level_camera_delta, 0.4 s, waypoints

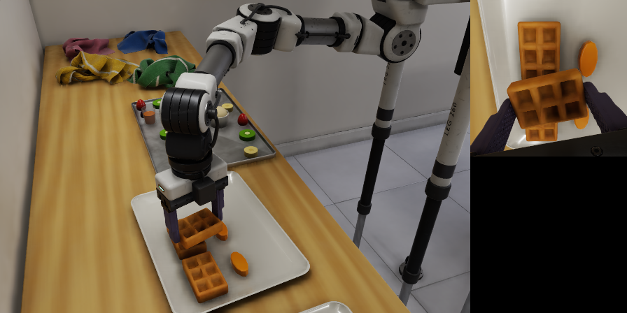R -77 505 555, 0 100 1, 80 0 60, 78. Base. Camera 583, -1 55 84, 100 2 0

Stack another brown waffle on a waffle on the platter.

R516512440500523500499 B500500500
